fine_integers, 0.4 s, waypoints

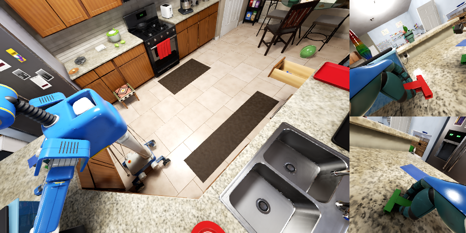R 531 -257 216, 33 18 -93, 48 -88 0, 20, tips 15 30 124, 21 65 125, 4 64 125. L 472 47 313, 29 -28 -91, -95 1 -31, 17, tips 14 -31 124, 21 -63 125, 4 -63 125. Base. Camera -312 732 1155, -25 -49 -84, -75 64 -15
53137,-25684,21586,-28973,-7400,-5663,1971,1504,2958,12357,2136,6455,12498,408,6403,12457,47161,4665,31285,-21007,22153,-6424,1697,1446,-3101,12379,2138,-6303,12514,441,-6293,12479,0,0,0

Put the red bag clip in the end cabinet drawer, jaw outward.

52759,-25849,23628,-28975,-7402,-5662,395,1622,3749,12161,2036,5755,12298,407,6282,12414,47160,4654,31291,-21007,22154,-6427,174,1494,-3646,12260,2111,-5817,12385,441,-6171,12445,0,0,0
